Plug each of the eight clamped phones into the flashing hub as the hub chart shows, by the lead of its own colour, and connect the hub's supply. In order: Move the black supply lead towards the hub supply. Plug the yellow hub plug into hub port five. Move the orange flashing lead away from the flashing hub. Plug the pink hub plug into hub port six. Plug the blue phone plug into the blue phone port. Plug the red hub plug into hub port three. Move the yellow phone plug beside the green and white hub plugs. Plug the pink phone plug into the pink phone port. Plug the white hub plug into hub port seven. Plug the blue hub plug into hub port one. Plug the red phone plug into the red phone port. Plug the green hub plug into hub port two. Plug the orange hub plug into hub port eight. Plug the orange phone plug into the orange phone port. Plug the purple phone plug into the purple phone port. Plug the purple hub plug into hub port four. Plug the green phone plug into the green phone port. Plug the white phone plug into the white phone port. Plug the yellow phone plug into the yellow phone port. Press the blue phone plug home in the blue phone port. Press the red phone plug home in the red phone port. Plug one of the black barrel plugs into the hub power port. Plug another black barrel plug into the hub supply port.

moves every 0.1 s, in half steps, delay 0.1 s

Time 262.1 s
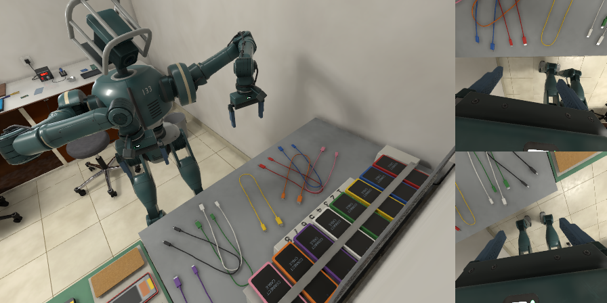C541 R419629381501600500409501459110e345586371 L502632442500600500408500460110e507581517

hold
B501501502
B505505506
B510511511
B514517517
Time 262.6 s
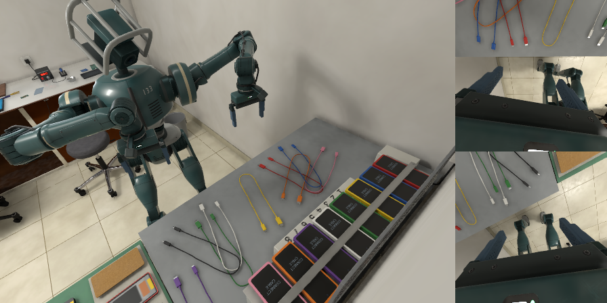C541 R423629381501600499409501458110e350586369 L505632443500600500409500458110e509581518

B518522522
B522526527
B525529531
B528533535
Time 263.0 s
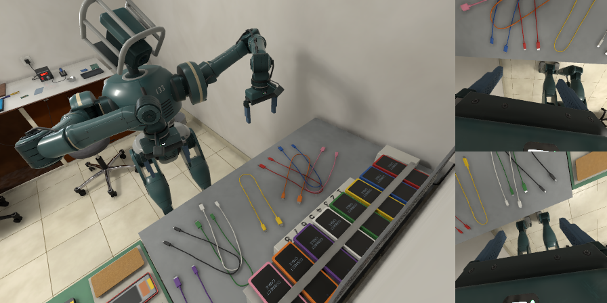C541 R441629381501600500412501452110e365586365 L519632448500600500412500453110e516581522

B530536537
B531537539
B532538540
B532538540
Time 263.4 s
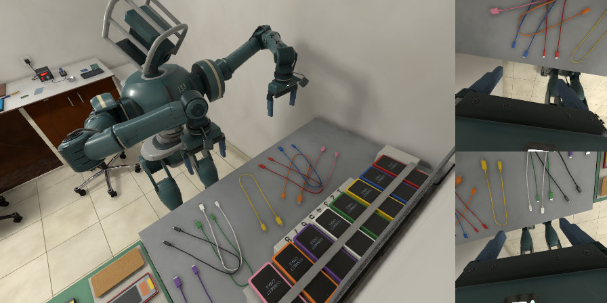C541 R476629383501600500419501441110e406586358 L544632460500600500419500442110e533581535

B531537539
B529535537
B527533534
B525530531
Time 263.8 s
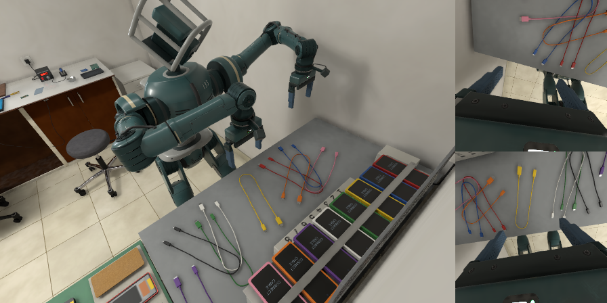C541 R502629389501600500425501433110e431586356 L562632472499600500425500434110e543581543

B522526527
B518521523
B514516517
B510511512
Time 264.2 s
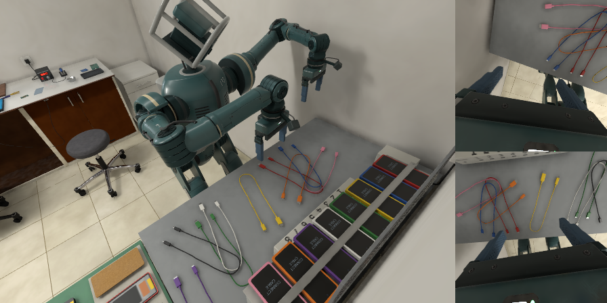C541 R524629395501600500431500427110e459586357 L577633483499600500431499428110e552581554

hold
hold
hold
hold
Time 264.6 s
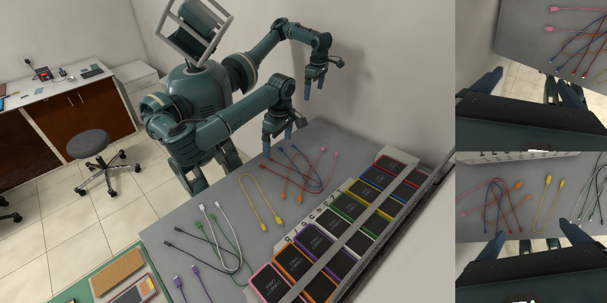C541 R526629396501600500432501427110e462586357 L578632484500600500431500427110e553581555

hold
hold
hold
E497500
E479500
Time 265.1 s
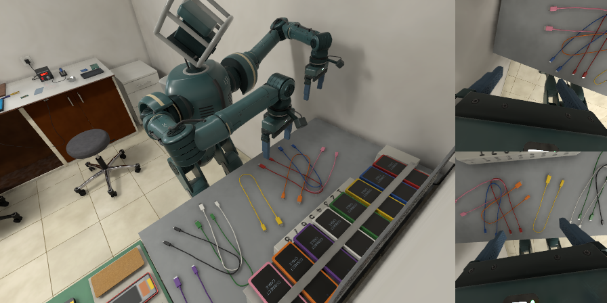C541 R526629396501600500432501427110e462586357 L578632484500600500431500427110e553581555

E449500
E418500
E399500
E401500
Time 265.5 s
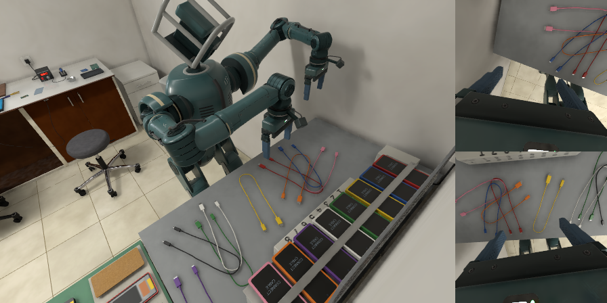C541 R526629396501600500432501427110e462586357 L578632484500600500431500427110e553581555

E423500
hold
hold
hold
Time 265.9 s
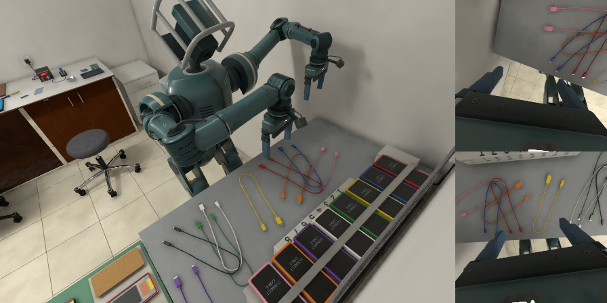C541 R526629396501600500432501427110e462586357 L578632484500600500431500427110e553581555

hold
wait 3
B499498499
B498494496
B496487491
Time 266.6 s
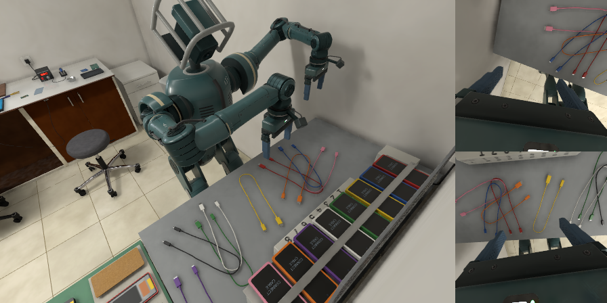C541 R525629396501600500432500427110e460586357 L578633484499600500431500427110e553581554

B493480485
B491474481
B490470478
B489468476
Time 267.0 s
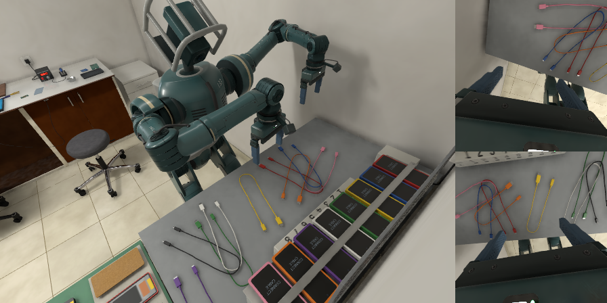C541 R513629388501600500428500430110e445586351 L570632474499600500428500431110e547581544

B488467475
B488467476
B489469478
B491473480
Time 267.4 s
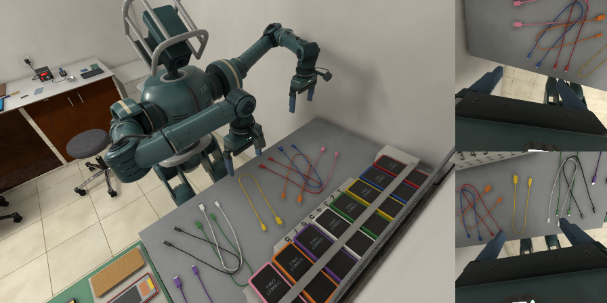C541 R495629378501600500424501435110e428586347 L558632460500600500424500435110e541581533

B493478484
B495484488
B497492493
hold
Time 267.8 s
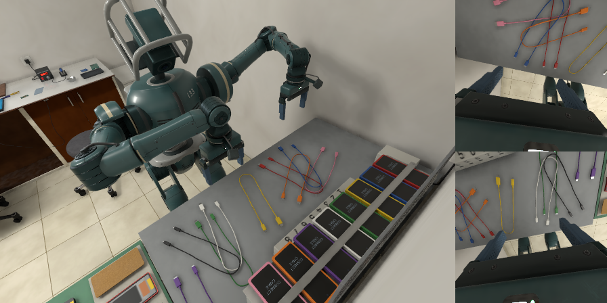C541 R481629370501600500421501439110e411586343 L547632449500600500420500440110e534581523

hold
hold
hold
hold
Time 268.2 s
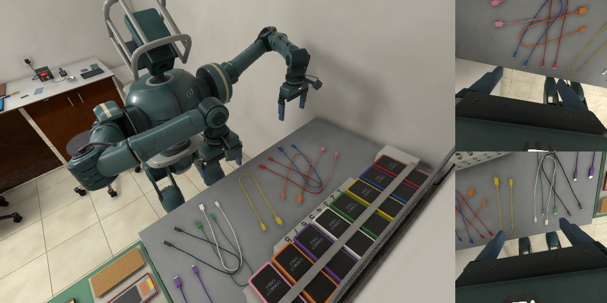C541 R481629371501600500421501439110e411586343 L547633449500600500420500440110e535581523

hold
hold
R500500503501500498500
R503502510507502498500
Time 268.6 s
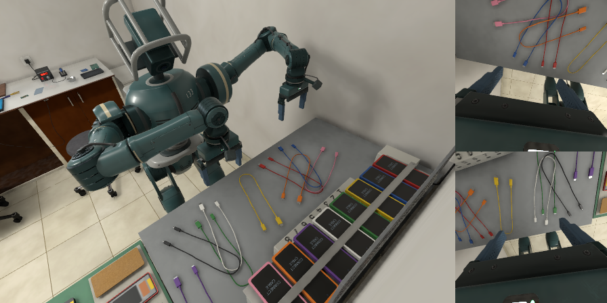C541 R481629371501600500421501439110e411586343 L547632449500600500420500440110e535581523

R506504522512504497500
R509504534519506494500
R511504546527508490500
R514500555536512489500
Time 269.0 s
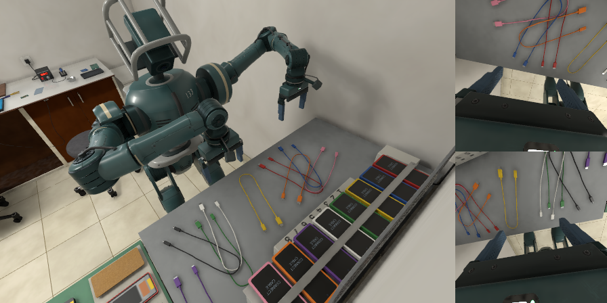C541 R482629376505599511419510443110e411588342 L547632449500600500420500440110e534581523

R516494566544516488500e490528490
R518484576551520488500e490532490
R516470582559524491500e488540489
R516454582566526494500e484546488
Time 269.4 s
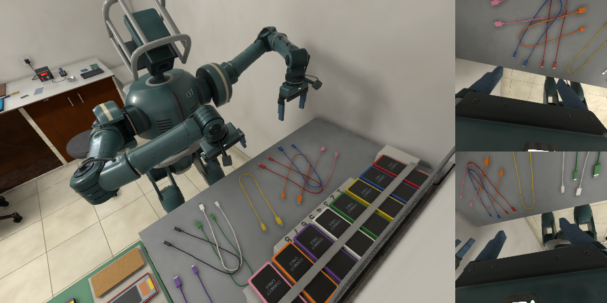C541 R486627391517589542414534461110e409595340 L547632449500600500420500440110e534581523

R517438578575530496500
R516422569582534501500
R513404552588536506500
R513388532593536512500
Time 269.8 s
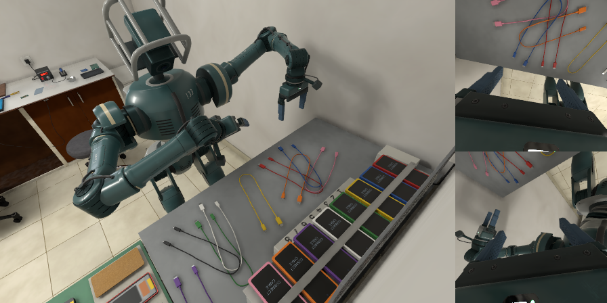C541 R489613407532554578411545505110e406606338 L547632449500600500420500440110e534581523

R511378506601534518500
R511374476607532524500
R510380443612532531500
R508390412615528536500
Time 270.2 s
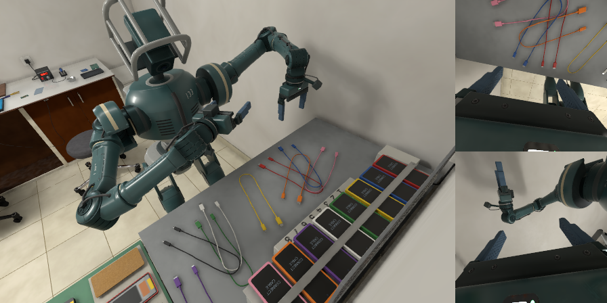C541 R491587406550496586414508550110e400620337 L547632449500600500420500440110e534581523

R505410382620524537500
R502436360623520539500
R500468343623516542500
R495502335625512540500
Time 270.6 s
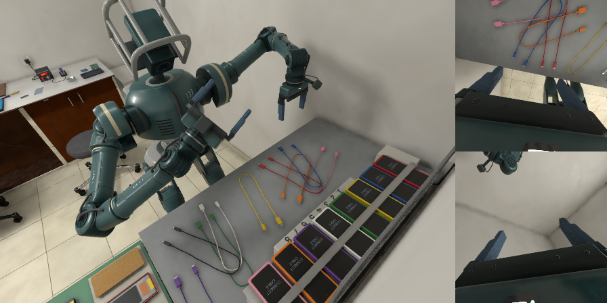C541 R492570379571450549431440540110e390633339 L547632449499600500420500440110e534581523

R489538337625510540500
R483570345625508540500
R474598361623508539500
R465622379617510537500e447546535
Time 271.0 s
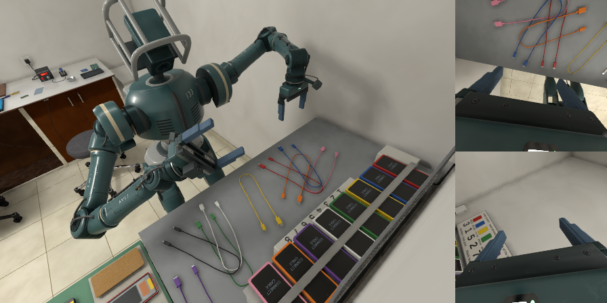C541 R488583342590458490457418463110e375646345 L547632449499600500420500440110e534581523

R453640398610516537500e445542537
R442650414601520538500e441528533
R426648428591526538500e437514531
R412644440580528540500e439506529
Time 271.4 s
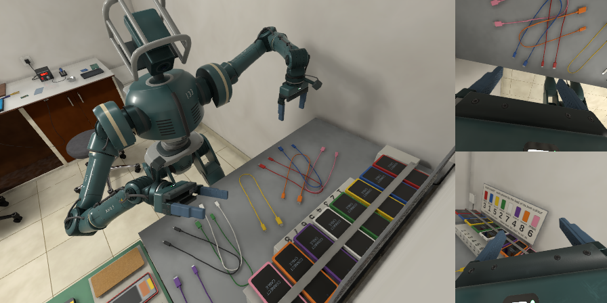C541 R478610324593497463466450420110e365652351 L547632449499600500420500440110e534581523

R399636455569530541500e438500526
R393626470562530541500e442494524
R389610485555530540500e446488522
R390596498549528539500e450482520
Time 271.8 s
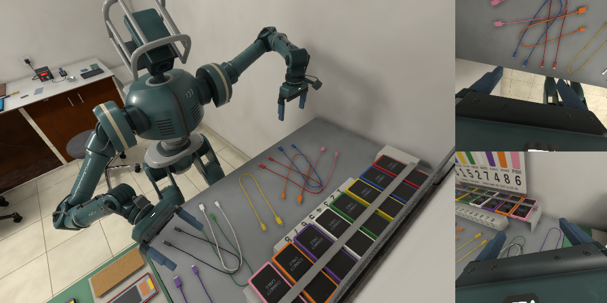C541 R453641316575548454455486412110e348651358 L547632449500600500420500440110e535581523

R393582510544526538500e457482518
R400570518541524535500e462482514
R406556523535522533500e466482512
R414544526529520531500e473482510
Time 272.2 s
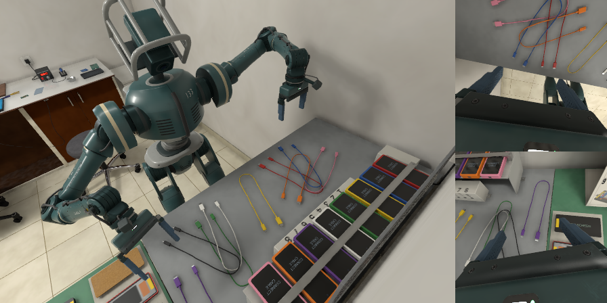C541 R431656320551577462442499419110e339647362 L547633449499600500420500440110e535581523

R421534526526516529500e477482508
R432524524522514524500e480482507
R445518521519512521500e482484504
R454512518514510518500e488486503
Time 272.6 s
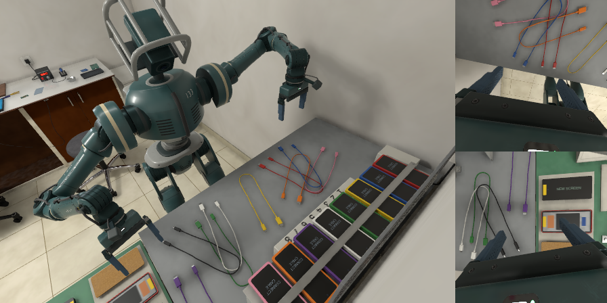C541 R416662325532590472433501426110e335644364 L547632449500600500420500440110e534581523

R465508514510506513500
R477506511507504510500
R488502503
hold
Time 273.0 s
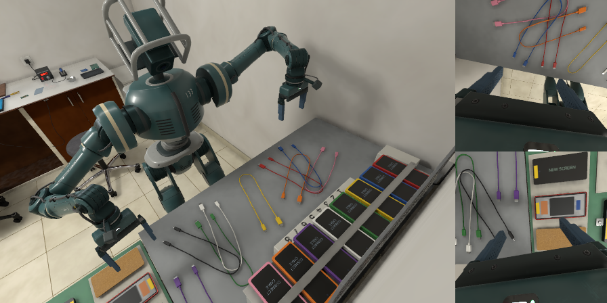C541 R411663327525594476430500428110e333642364 L547632449500600500420500440110e535581523

R500500500
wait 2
R500500500
L502502501500498500500
L503504500499496502500
L504508501495492504500
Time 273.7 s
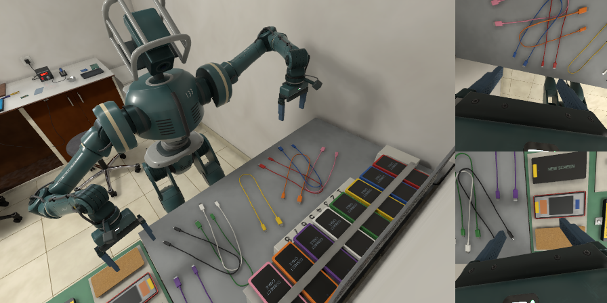C541 R411663327525594476430500428110e333642364 L547633449499600500421500439110e535581523

L509514502494488505500
L510518500492484507500
L511522498492482511500
L508528496490480513500
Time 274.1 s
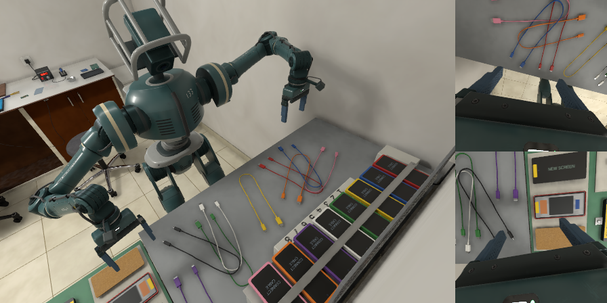C541 R411663327525594476430500428110e333642364 L549636449495600495427493432110e535586525

L509536492489478514500e511570508
L506542485488476516500e512578504
L501546476490476520500e512578494
Re500500500 L495548466492478521500e515580484
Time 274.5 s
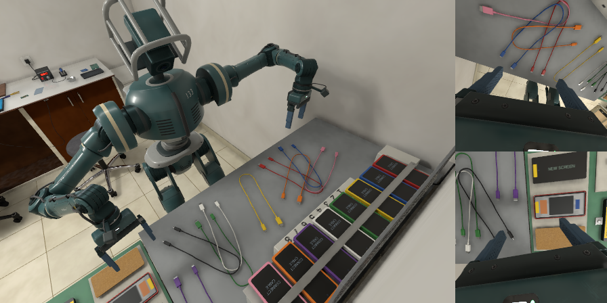C541 R411663327525594476430500428110e333642364 L550644446485598485441479422110e538600526

L488554456492480524500
L481552441493482522500e517586460
L471554431495484524500e515580449
L461548419496488522500e515578436
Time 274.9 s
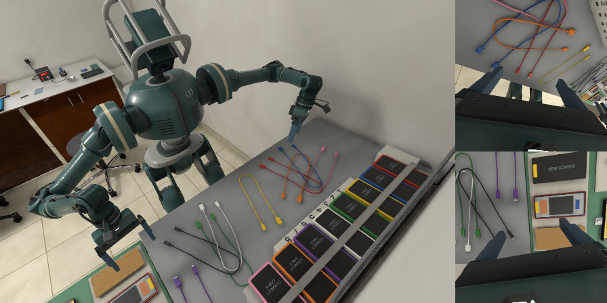C541 R411663327525594476430500428110e333642364 L546656434469592476460464416110e542622517

L449546407499490522500e514574421
L439538398502494521500e512566407
L430528393504500518500e510554396
L417520391506504512500e506542385
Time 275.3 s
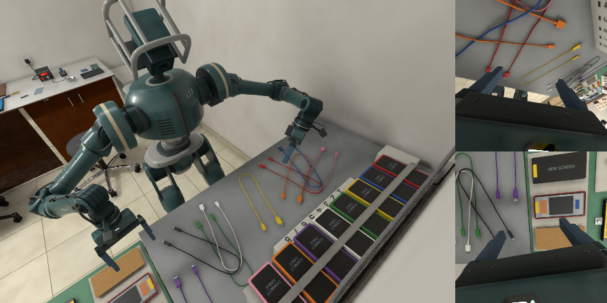C541 R411663327524594476430500428110e333642364 L534664412456586476470460414110e545637497

L409512391508506506500e501528378
L401504395509508502500e496512375
L397496401508510496500e489500374
L393492409509510492500e481488374
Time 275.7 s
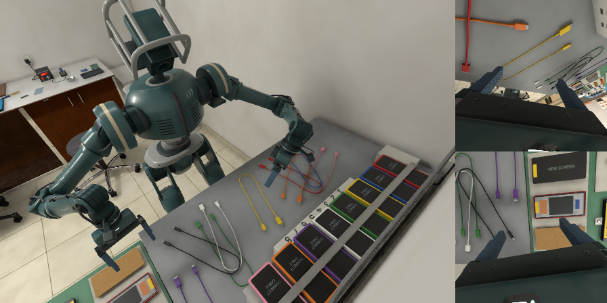C541 R411663327524594476430500428110e333642364 L515666392453587483466465413110e545640477

L396488418509510484500e476474378
L401486429508510479500e468466382
L404486439505510476500e464458394
L409488448503510472500e458452402
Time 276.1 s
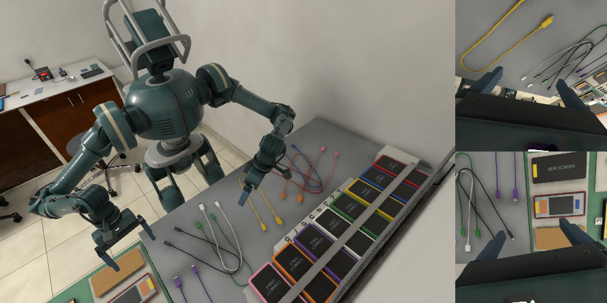C541 R411663327524594476430500428110e333642364 L493663375464593493455476414110e539636450

L418488456501508471500e454448411
L427488464500506470500e453448423
L438490469498504469500e451446431
L447492473495504469500e450450440
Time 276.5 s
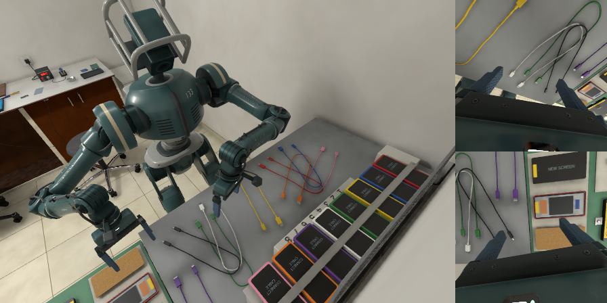C541 R411663327524594476430500428110e333642364 L476661367485599496447488416110e530625430

L454492478494502471500e453456453
L463494483493502475500e455458459
L471494486492502477500e464464471
L477496488493502480500e466468475
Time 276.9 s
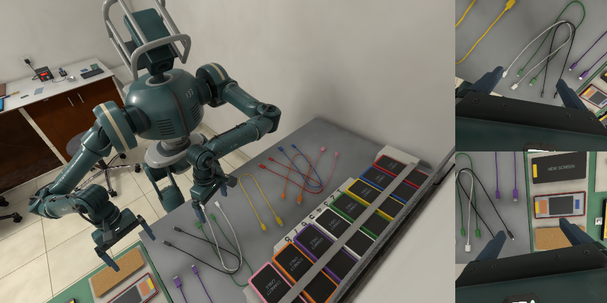C541 R411663327524594476430500428110e333642364 L467660362508599491443497418110e517613417

L483496490495500484500e473478483
L489496492496500489500e481486489
L494498495498500493500e489486492
Le496494499
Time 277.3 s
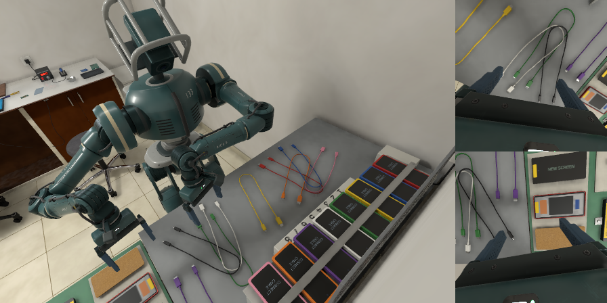C541 R411663327525594476430500428110e333642364 L464659360516598488443500418110e513609415

hold
hold
hold
R500500500500500500460 L501502498500500500460
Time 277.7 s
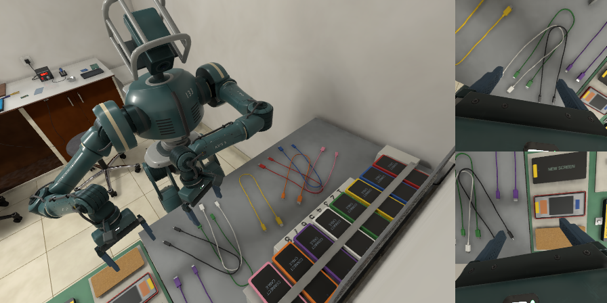C541 R411663327525594476430500428110e333642364 L464659360517598488443500418110e513609414

R500500500500500500460 L511508486500500500460
R502500501500500500460 L524520468500500500460
R502500501500500500460 L544538443500500500460
R500500500500500500460 L558552426500500500460
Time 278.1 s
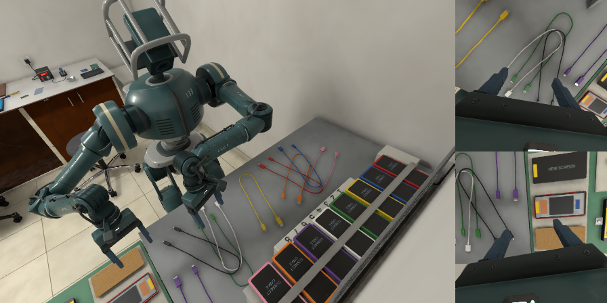C541 R411663327525594476430500428082e333642364 L467662355517598488443500418086e512610414

R500500500500500500460 L560556425500500500460
R500500500500500500460 L550552435498500499460
R500500500500500500468 L534540458498500499460
L517526478498500499468
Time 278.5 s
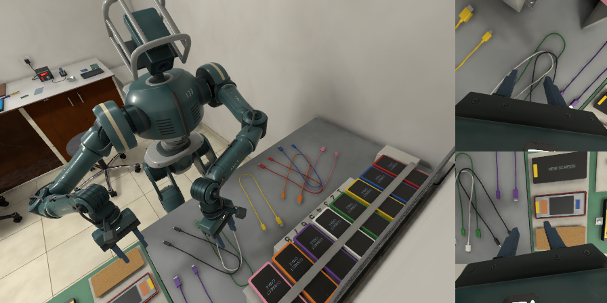C541 R411663327525594476430500428042e333642364 L479674340517598489443501418046e506616412

L507516490
L504508495
L501504498
hold
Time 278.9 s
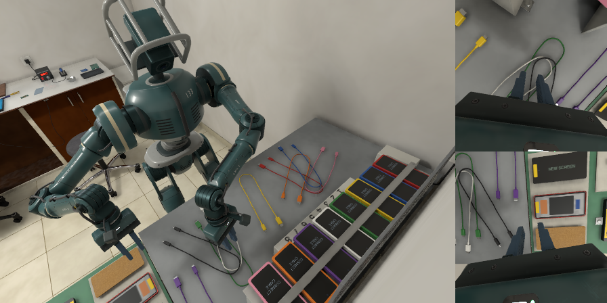C541 R411663327525594476430500428028e333642364 L480676338517598488443500418023e505617411

hold
hold
L490514500500492500494
L479528502499486502500
L479536502500486500500e481516496
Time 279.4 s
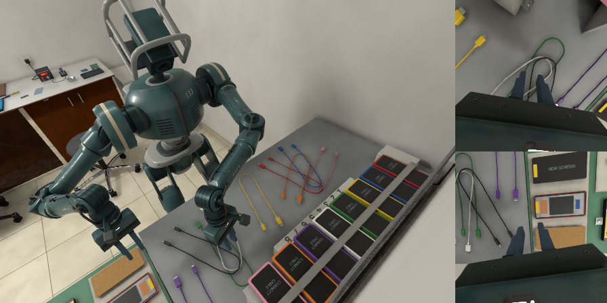C541 R411663327525594476430500428028e333642364 L480678338518598489445500416020e505618411

L486534502500490500500e485512496
L492522501e491506496
hold
hold
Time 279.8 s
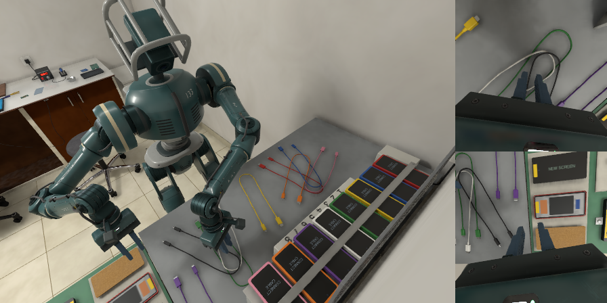C541 R411663327525594476430500428028e333642364 L476684339518598490452500412017e502621410

hold
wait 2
L502502501
L503506500
L503512500500498500500
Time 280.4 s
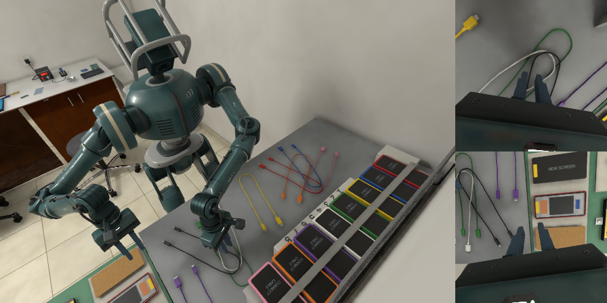C541 R411663327525594476430500428028e333642364 L476684339518598490451500413017e502621410

L500512500
L499512502
L500512500
L500512500
